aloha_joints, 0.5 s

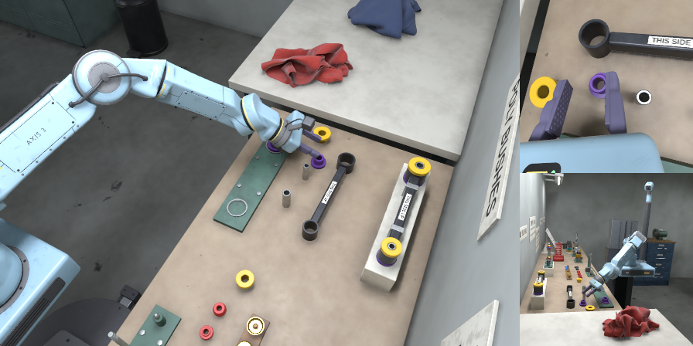R joints 11 73 -39 68 141 -16 104, 670 -466 68, 25 -79 -56, -96 -29 -1, 40. Torso joints 478. Camera 58 -659 843, 51 30 -80, 46 -89 -4
[0.187, 1.266, -0.677, 1.194, 2.456, -0.271, 1.819, 0.56, 0.478]

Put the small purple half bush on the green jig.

[0.208, 1.320, -0.677, 1.143, 2.459, -0.268, 1.832, 0.56, 0.478]
